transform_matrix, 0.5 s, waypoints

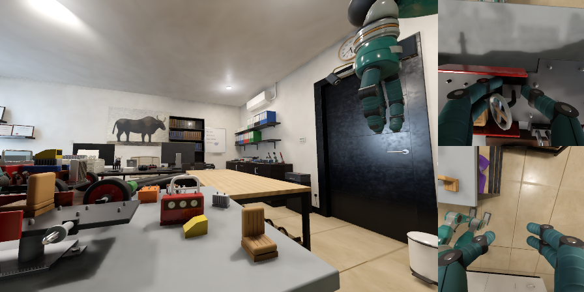R 392 -349 216, 0 0 -100, 35 -94 0, 48, tips 0 -33 145, 12 32 147, -12 32 147. L 407 304 78, -1 -1 -100, -19 98 -1, 26, tips 0 23 145, 12 -21 146, -12 -21 146. Base. Camera 178 -14 155, 99 -16 7, -16 -99 0
right matrix: 0.936 0.352 0.002 0.392 0.352 -0.936 -0.001 -0.349 0.001 0.001 -1.000 0.216; gripper: 0.048; thumb: 0.000 -0.033 0.145; index: 0.012 0.032 0.147; middle: -0.012 0.032 0.147
left matrix: -0.982 -0.191 -0.006 0.407 -0.191 0.982 -0.010 0.304 0.008 -0.009 -1.000 0.078; gripper: 0.026; thumb: 0.000 0.023 0.145; index: 0.012 -0.021 0.146; middle: -0.012 -0.021 0.146
base: 0.000 0.000 0.000

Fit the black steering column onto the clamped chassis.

right matrix: 0.936 0.352 0.002 0.392 0.352 -0.936 -0.001 -0.348 0.001 0.001 -1.000 0.216; index: 0.012 0.032 0.146; middle: -0.012 0.032 0.146
left matrix: -0.981 -0.191 -0.009 0.407 -0.191 0.981 -0.012 0.304 0.011 -0.010 -1.000 0.076; gripper: 0.052; thumb: 0.000 0.035 0.146; index: 0.012 -0.033 0.146; middle: -0.012 -0.033 0.146
